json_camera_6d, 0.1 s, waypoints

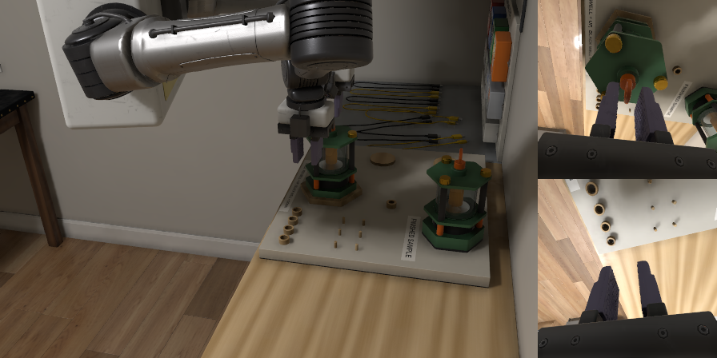R 73 -47 1139, 6 88 48, 94 12 -33, 25. L 132 -152 1289, 6 87 48, 96 8 -26, 22. Base. Camera 728, -6 -87 -48
{"right": {"position": [0.073, -0.047, 1.139], "rotation": [0.341, -0.469, 0.814, 0.938, 0.115, -0.327], "gripper": 0.025}, "left": {"position": [0.132, -0.152, 1.289], "rotation": [0.268, -0.480, 0.835, 0.962, 0.083, -0.261], "gripper": 0.022}, "base": [0.000, 0.000, 0.000]}

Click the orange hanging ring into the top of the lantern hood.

{"right": {"position": [0.073, -0.047, 1.139], "rotation": [0.356, -0.471, 0.807, 0.933, 0.124, -0.339], "gripper": 0.025}, "left": {"position": [0.131, -0.170, 1.288], "rotation": [0.282, -0.474, 0.834, 0.958, 0.089, -0.273], "gripper": 0.022}, "base": [0.000, 0.000, 0.000]}
